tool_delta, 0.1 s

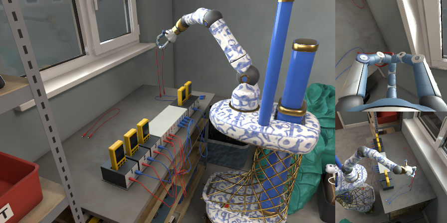R -71 355 1623, -74 65 17, -12 -38 92, 0, tips 0 -6 133, 4 3 134, -6 6 133. Base. Camera 1501, -2 47 88, 100 4 0

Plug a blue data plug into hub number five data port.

R533518483488499509500t500511491i487492487m512490489 B500500500
